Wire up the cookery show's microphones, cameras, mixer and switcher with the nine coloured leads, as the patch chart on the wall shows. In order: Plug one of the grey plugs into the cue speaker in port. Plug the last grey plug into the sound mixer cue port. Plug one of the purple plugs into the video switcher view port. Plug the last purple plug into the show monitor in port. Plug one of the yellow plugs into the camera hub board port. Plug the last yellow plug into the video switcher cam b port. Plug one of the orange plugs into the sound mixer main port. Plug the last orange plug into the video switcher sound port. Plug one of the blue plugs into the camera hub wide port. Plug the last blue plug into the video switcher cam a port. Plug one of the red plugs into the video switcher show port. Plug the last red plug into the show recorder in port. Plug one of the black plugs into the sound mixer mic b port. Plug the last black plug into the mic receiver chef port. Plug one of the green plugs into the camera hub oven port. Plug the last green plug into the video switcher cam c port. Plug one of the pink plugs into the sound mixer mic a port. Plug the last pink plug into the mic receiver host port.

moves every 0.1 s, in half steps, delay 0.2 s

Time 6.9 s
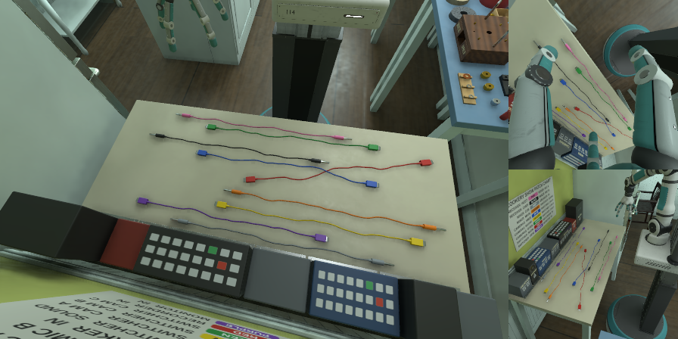C566 R452598400500600500598500478158t500410647i585472647m553573647r447573647l415472647e529485444

hold
R500494500
R501480502e500482500
R501464502e500464500
R501456502e500456500
R500462500e497458499
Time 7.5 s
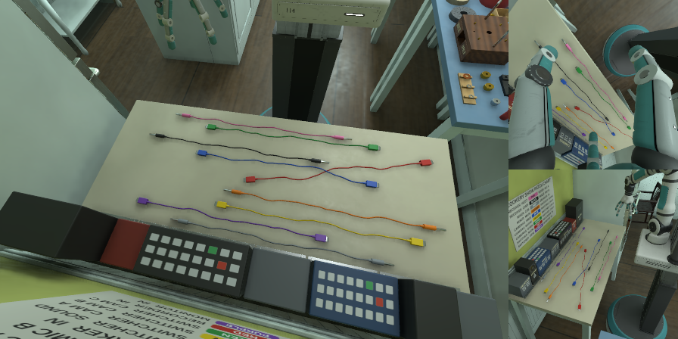C566 R452593400500600500598500478158t500410647i585472647m553573647r447573647l415472647e529481444

R500476500e497472499
hold
hold
hold
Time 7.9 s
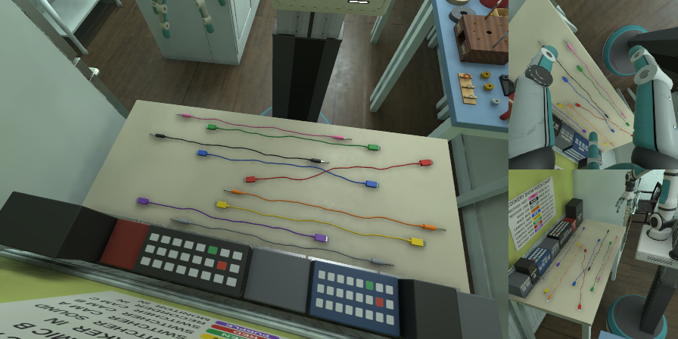C566 R452588400500600500598500478158t500410647i585472647m553573647r447573647l415472647e529475444

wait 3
R500498500
R503500496500502500500
R504502491500504500500
R505506488498504501500
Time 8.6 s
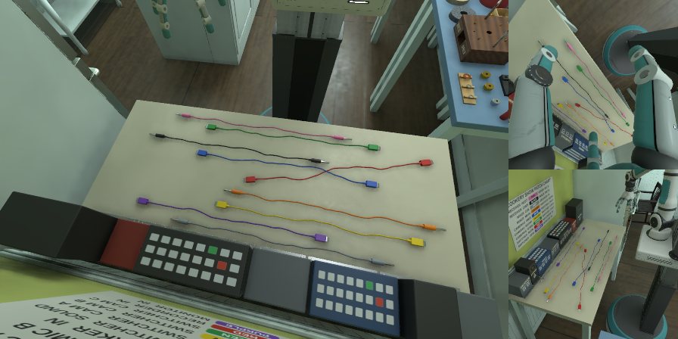C566 R452588399500600500598500478158t500410647i585472647m553573647r447573647l415472647e529475444

R507508484498506501500
R510508481497508499500
R511508475497510499500
R512510473498512501500
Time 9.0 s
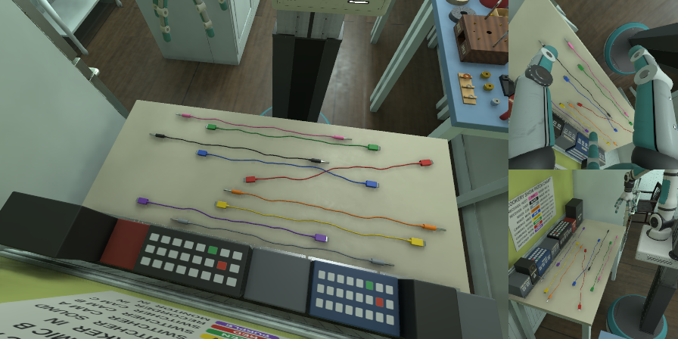C566 R454590396500600499597500474158t500410647i585472647m553573647r447573647l415472647e528475443

R516514471498512501500
R518516467496514500500
R521516463496516500500
R523516460496516500500
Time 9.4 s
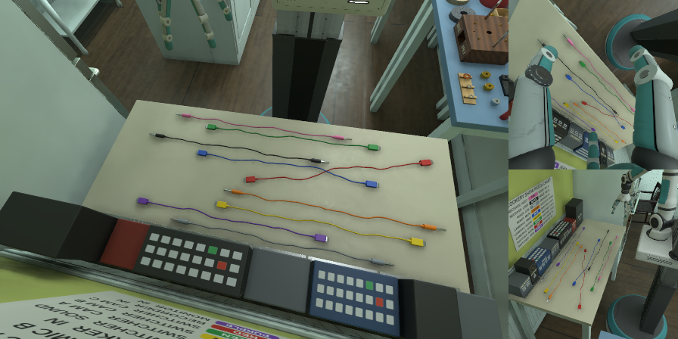C566 R457593389499600497593500464158t500410647i585472647m553573647r447573647l415472647e527475441

R527518458496518500500
R530520456495520498500
R535522455495520498500
R538524453495522498500
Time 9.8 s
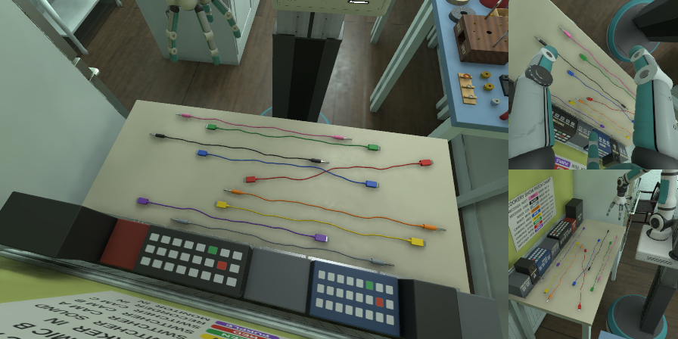C566 R462596381499600495588499453158t500410647i585472647m553573647r447573647l415472647e526476438

R542524452495524498500
R546524451494524497500
R551526451494526497500
R552526450494528497500
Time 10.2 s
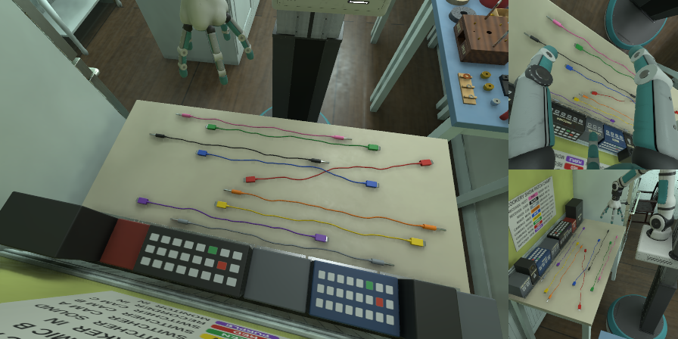C566 R471602370498600492579496439158t500410647i585472647m553573647r447573647l415472647e525477434

R556526448493528495500
R560526451493530495500
R562526451492532493500
R566526450492532493500
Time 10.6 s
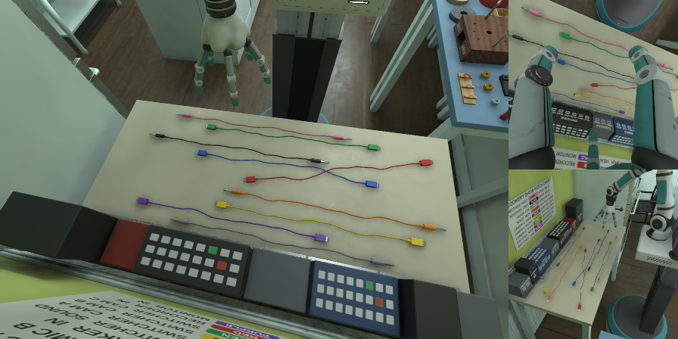C566 R482608358499599488564491424158t500410647i585472647m553573647r447573647l415472647e525478428

R568526450489534492500
R569526452489536492500
R572526453488536491500
R575524454487538489500
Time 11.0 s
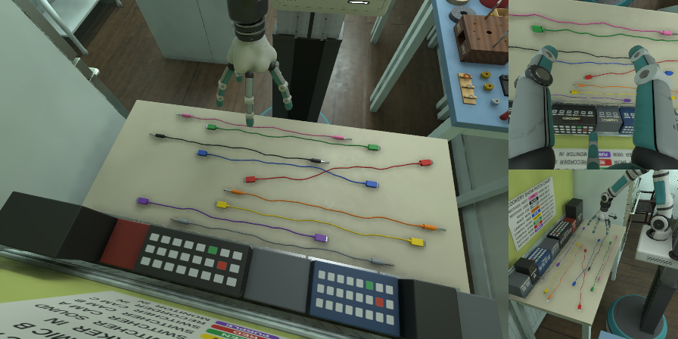C566 R497614347500598482542484411158t500410647i586472647m553573647r447573647l415472647e527479422

R577522457489540488500
R578522459488540486500
R581522460488540486500
R582520463487540484500
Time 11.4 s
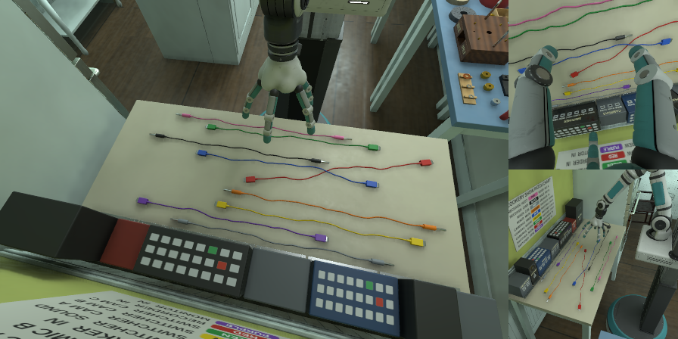C566 R513619336500597474514475404158t500410647i586472647m553573647r447573647l415472647e530481415

R585520468486540483500
R584520474488540482500
R584520478487540480500
R586518482488540479500
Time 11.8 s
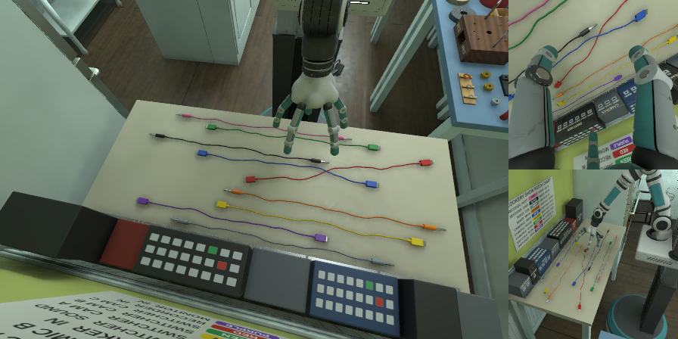C566 R534625327502593464477466409158t500410647i586472647m553573647r447573647l415472647e536484409

R586516486490540478500
R588514490489540476500
R588514494489540476500
R587512500491538475500
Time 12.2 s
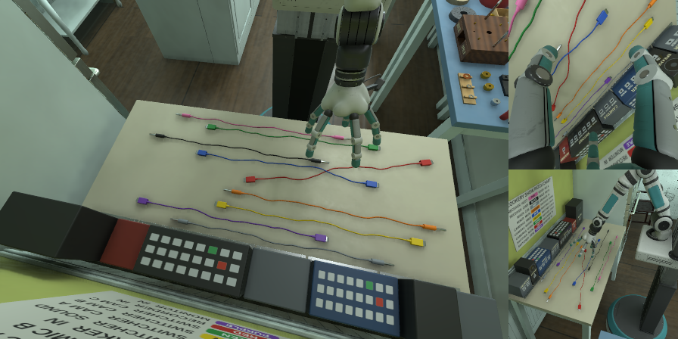C566 R550630324504590457450465421158t500410647i586472647m553573647r447573647l414472647e543487404

R586512502490536474500
R582512507490536474500
R578512512492536473500
R575512515492534473500
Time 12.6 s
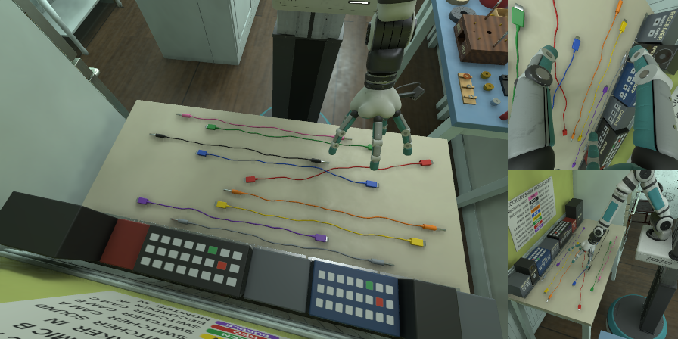C566 R571634323507585448421473445158t500410647i586472647m553573647r447573647l414472647e553490401

R572512517492532473500
R569512521491532471500
R566510523492530470500
R563510527493528472500
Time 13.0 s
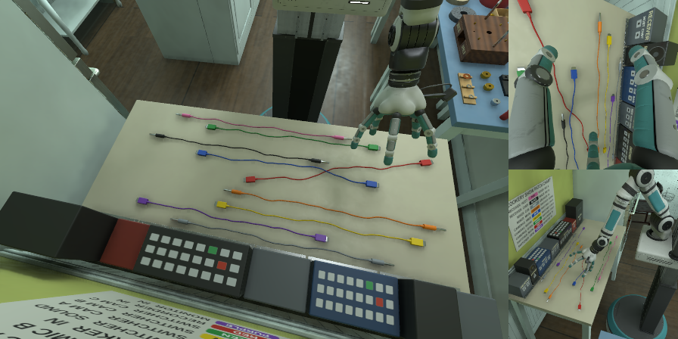C566 R585636326509581442407486466158t500410647i586472647m553573647r447573647l414472647e563493400

R559508527493526472500
R555508529493526472500
R552508531496524472500
R547506531496522472500
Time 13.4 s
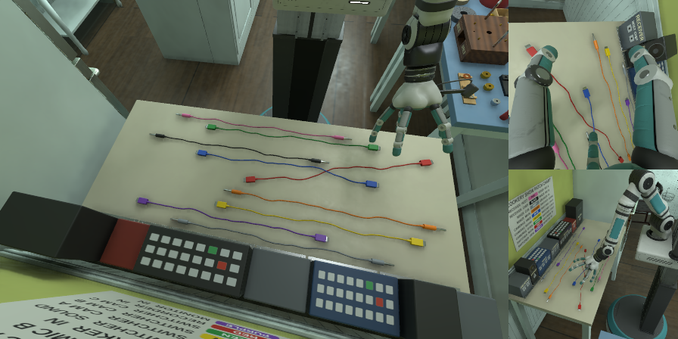C566 R599638331512576436401505487158t500410647i586472647m553573647r447573647l414472647e572496401

R544504530494522473500
R543504531494520473500
R538504531497518474500
R535504531498518476500
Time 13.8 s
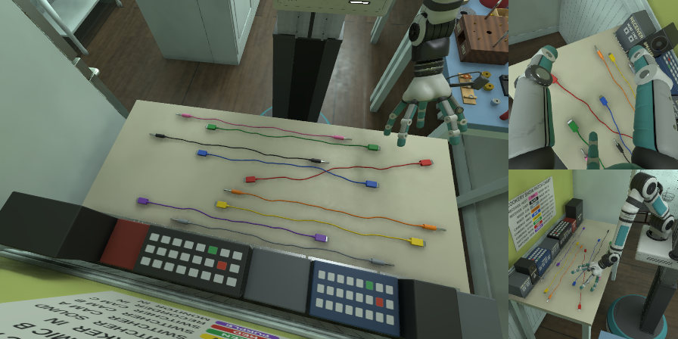C566 R610640337515570431403525504158t500410647i586472647m553573647r447573647l414472647e580499404

R532502528496516477500
R530502529497514479500
R526502529497512479500
R524500526498512480500
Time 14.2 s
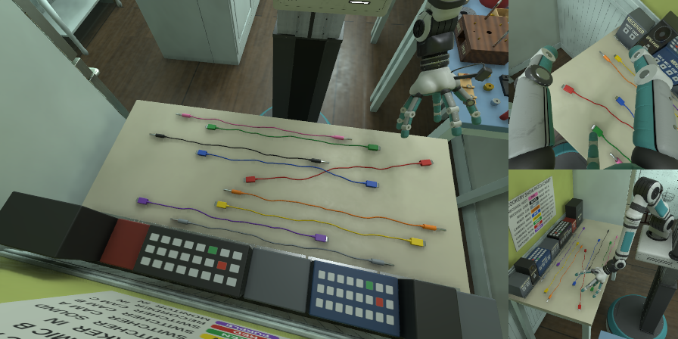C566 R618641343519566427410542515158t500410647i586472647m553573647r447573647l414472647e586501407

R521500525497510483500
R519500522497510483500
R516500521498508485500
R514498517498506485500
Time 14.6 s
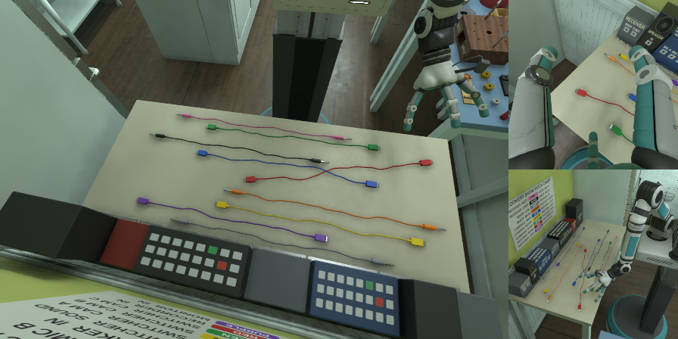C566 R623641348521562424419554522158t500410647i586472647m553573647r447573647l414472647e591504410

R510500517499506487500
R509500516499506489500
R508500514500504491500
R506498510499502494500
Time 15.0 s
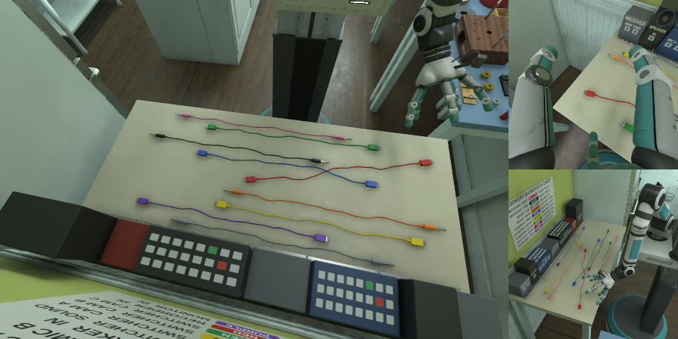C566 R626641352523559423426563525158t500410647i586472647m553573647r447573647l414472647e594505412

R502498508500502496500
R500498504
hold
hold
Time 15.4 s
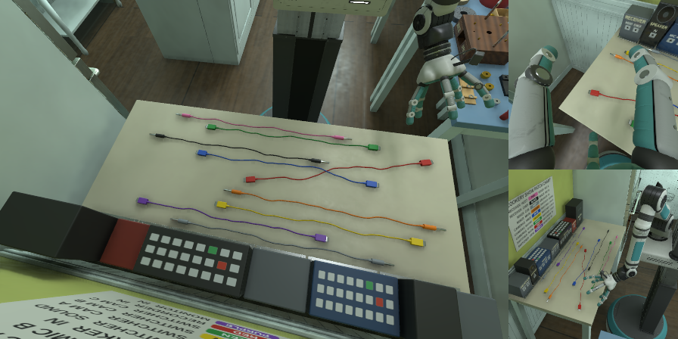C566 R628641354524558422430566527158t500410647i586472647m553573647r447573647l414472647e595505413

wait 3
R497496502
hold
hold
Rt500501500i498501500m499498500r501498500l502501500
Rt500503500i495502501m497496501r503496501l505502501
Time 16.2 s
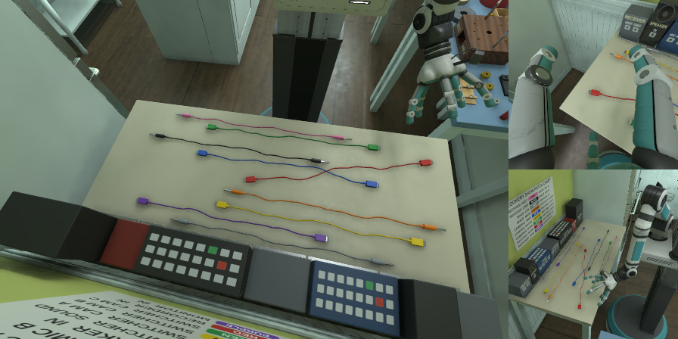C566 R628641354524558422430566527158t500410647i585472647m553572647r447572647l415472647e595505413

Rt500526507i484505505m490487505r510487505l516505505
Rt500526506i484505504m490487504r510487504l516505504
Rt500526505i484505504m490486504r510486504l516505504
Rt500526501i484505502m490486502r510486502l516505502
Rt500523500i484505502m490486502r510486502l516505502
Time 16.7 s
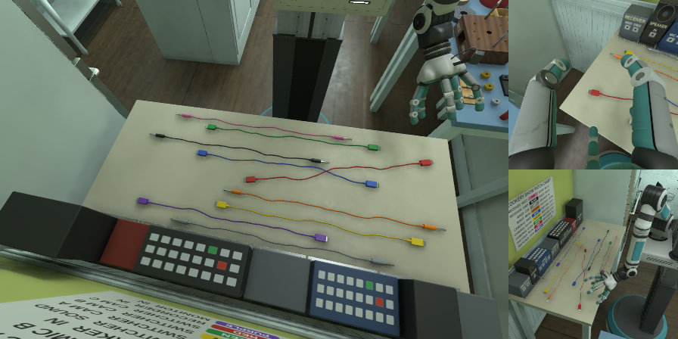C566 R628641354524558422430566527123t500437653i569478651m542559651r458559651l431478651e595505413

Rt500518499i484505501m490486501r510486501l516505501
Rt500511497i484505499m491488500r510486499l514505500
Rt500509496i484505499m492488500r510486499l514505500
Rt500509496i484505498m493489500r510487498l512504500
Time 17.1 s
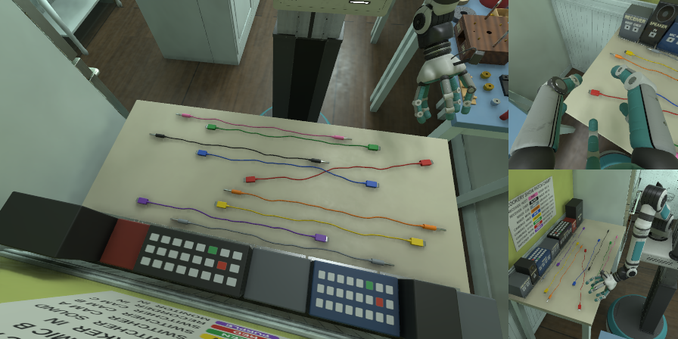C566 R628641354524558422430566527076t500463652i548484652m530541653r471540652l451484653e595505413

Rt500508496i485505497m493490500r509487497l511504500
Rt500505497m493490499r509487496l512504499
Ri493503497m492490498r509487495l512504498
Ri495502497m492490498r509488494l512504498 B504498500
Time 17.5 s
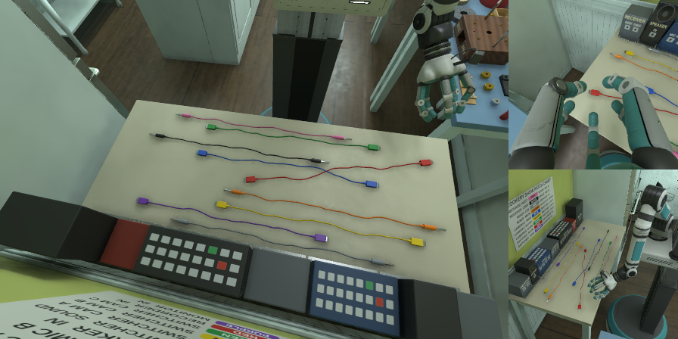C566 R628641354524558422430566527048t500472647i532490649m522529652r482525649l465489652e595505413

Rm493491498r509488494l511503498 B512496500
Rm493491498r508488493l511503498 B521492501
Rm493491497r508489492l511503497 B530489501
Rm493491497r508489492l511504497 B537486500
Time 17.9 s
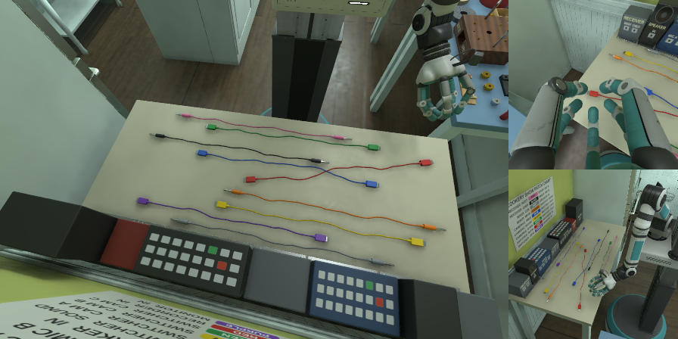C566 R625641350524557422430566526029t500472646i528491647m514520650r491512643l477492650e592505409

Rm495493497r508490491l508503497 B543484500
Rr507490490l505502498 B547483501
Rr507491490 B551481501
Rr506491489 B554480501
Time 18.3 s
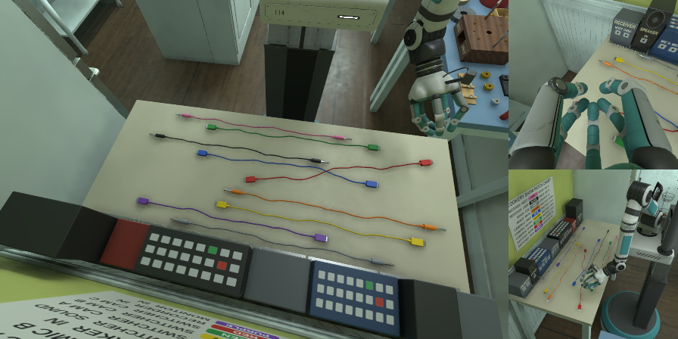C566 R615641334525558422430566527012t500472646i528491647m507511647r500500632l487496647e582505393

Rr506492489 B555480501
Rr505492488 B553481501
Rr505493488 B551481501
Rr505494488 B548482501
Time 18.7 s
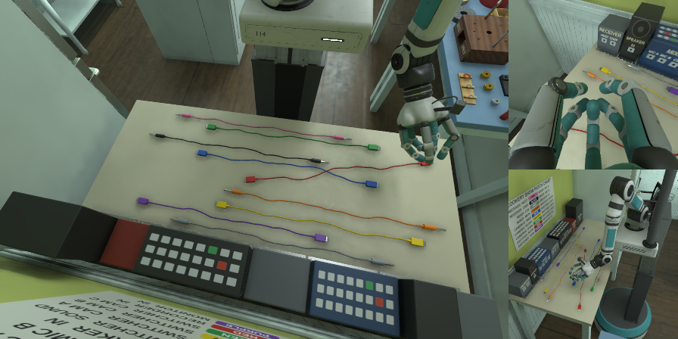C566 R602641313525558422430566526020t500472646i528491647m507510647r507490619l488496647e569505373

Rr504495488 B543484501
Rr503496490 B536487501
Rr501498492 B529489500
Rr500499493 B521492500
